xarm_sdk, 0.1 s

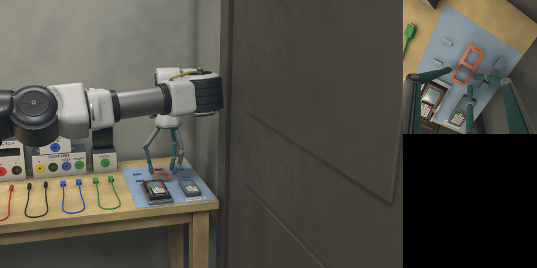R 473 -585 833, 0 -2 -100, 1 -100 2, 50, tips 0 -58 200, 16 9 200, -15 9 200. Base. Camera -1049 -265 1407, 92 -26 -28, -27 -96 1
arm.set_servo_cartesian([473.4, -584.6, 833.4, 178.9, -0.1, 0.8])
arm.set_gripper_position(243)
arm.move_thumb(0.0, -58.4, 199.7)
arm.move_index(15.7, 9.0, 200.0)
arm.move_middle(-15.5, 8.9, 200.1)
base.move(0.0, 0.0, 0.0)

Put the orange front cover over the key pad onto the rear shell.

arm.set_servo_cartesian([471.7, -584.7, 829.7, 178.9, -0.1, 0.8])
arm.set_gripper_position(242)
arm.move_thumb(0.0, -58.6, 199.7)
arm.move_index(15.0, 8.8, 200.0)
arm.move_middle(-14.9, 8.4, 200.1)
base.move(0.1, 0.0, 0.0)
